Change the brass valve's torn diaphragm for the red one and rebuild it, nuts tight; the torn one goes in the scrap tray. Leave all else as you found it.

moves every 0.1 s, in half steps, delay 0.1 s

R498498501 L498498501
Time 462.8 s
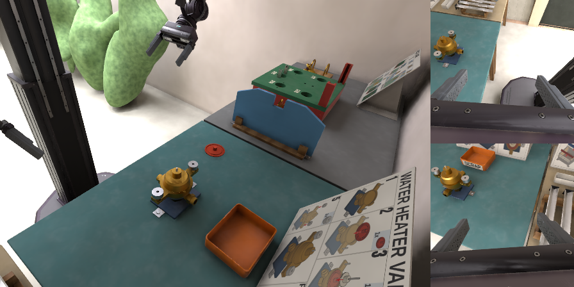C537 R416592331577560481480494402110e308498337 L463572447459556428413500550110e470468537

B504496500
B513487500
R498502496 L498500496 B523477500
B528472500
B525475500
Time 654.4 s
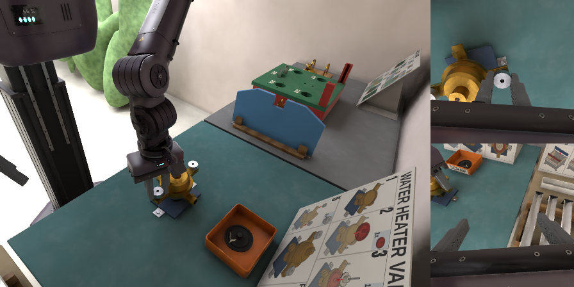C537 R419592313577560481480495402110e339482308 L476620350500600501411500454025e483508412

L500500504500608500500e499502498
L500500504500608500500e499504498
L500500504500610500500e499504498
L500500504500610500500e495498496
L500500504500610500500e499502498
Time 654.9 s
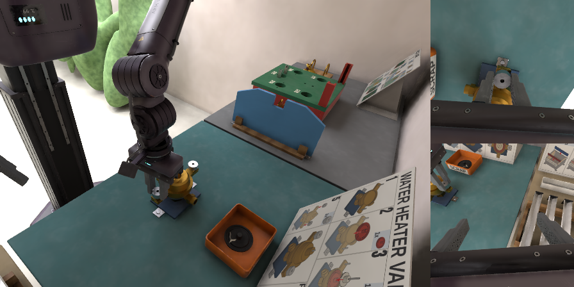C537 R419592313577560481480495402110e339482308 L476620350500600500416500554025e483508412

L500500504500608500500e499504498
L500500504500600500510
L500500504500564500500
hold
hold
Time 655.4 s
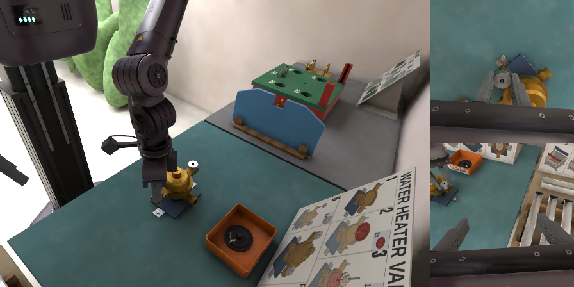C537 R419592313577560481480495402110e339482308 L476620350500600500489500599025e481505411

hold
hold
L498498501500454500500
L498498501500408500500
L501498502500392500500
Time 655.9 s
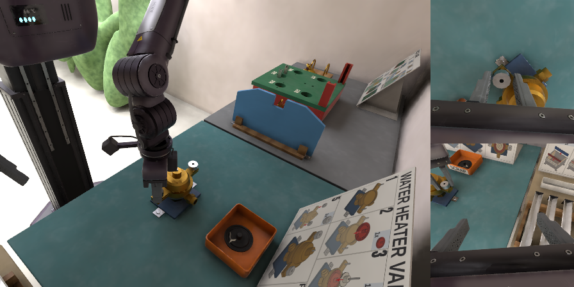C537 R419592313577560481480495402110e339482308 L476620350500600500476500597035e482507412

L502498504500390500500
L500500504500390500500
L497500504499392498500
L499498503499392498500
L499498503500390500500
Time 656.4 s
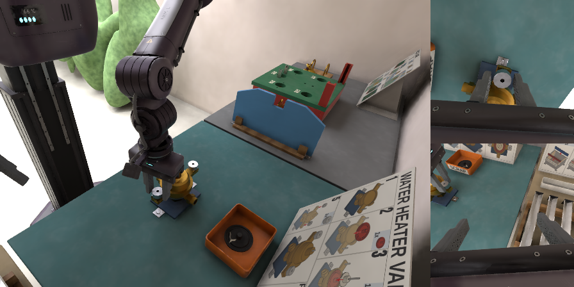C537 R419592313577560481480495402110e339482308 L476620350500600500404500529035e486516415

L499500503500390500500
L499500503500392500500e501524502
L499498503500392500500e499512498
L499498503500390500500e498504496
L499498503500390500500e498504501
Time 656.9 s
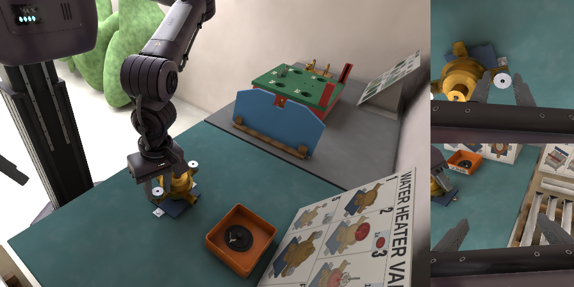C537 R419592313577560481480495402110e339482308 L476620350500600501427500432035e488523417

L499498503499390498500e497496499
L499500503500392500500e497500499
L499498503500392500500e497502499
L502498504500390500500e498500496
L499498503500390500500e498508496
